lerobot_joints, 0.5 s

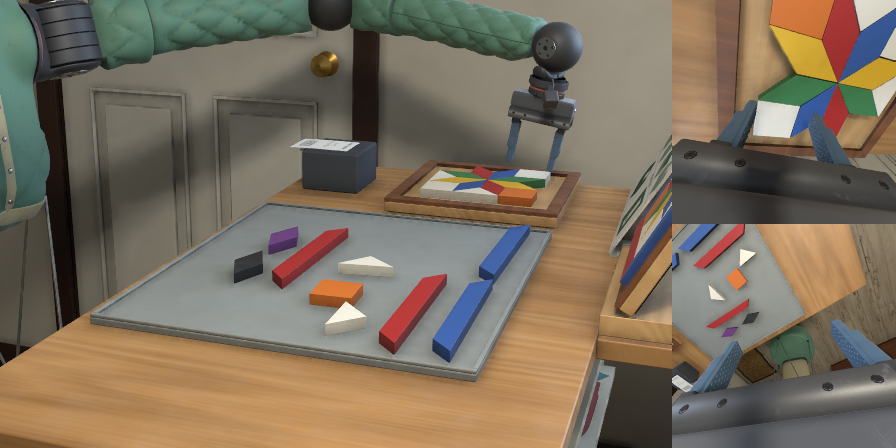R joints 120 30 -91 87 -65 104 -120, 774 -78 448, 0 0 -100, 0 -100 0, 110. L joints 107 68 -114 71 102 -92 -69, 774 745 69, -16 -5 -99, -93 -32 17, 64. Torso joints 531. Camera 1659 -901 508, -60 74 -29, 77 63 0
{"right_j1.pos": 119.7, "right_j2.pos": 30.1, "right_j3.pos": -91.0, "right_j4.pos": 87.0, "right_j5.pos": -64.8, "right_j6.pos": 104.5, "right_j7.pos": -120.0, "right_grip.pos": 100, "left_j1.pos": 106.8, "left_j2.pos": 67.8, "left_j3.pos": -114.4, "left_j4.pos": 71.5, "left_j5.pos": 101.8, "left_j6.pos": -92.3, "left_j7.pos": -69.4, "left_grip.pos": 58, "t1.pos": 530.7}

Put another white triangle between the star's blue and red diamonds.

{"right_j1.pos": 119.7, "right_j2.pos": 30.0, "right_j3.pos": -91.0, "right_j4.pos": 87.0, "right_j5.pos": -64.8, "right_j6.pos": 104.5, "right_j7.pos": -120.0, "right_grip.pos": 100, "left_j1.pos": 106.9, "left_j2.pos": 64.6, "left_j3.pos": -113.4, "left_j4.pos": 80.5, "left_j5.pos": 102.4, "left_j6.pos": -89.8, "left_j7.pos": -57.0, "left_grip.pos": 53, "t1.pos": 530.8}
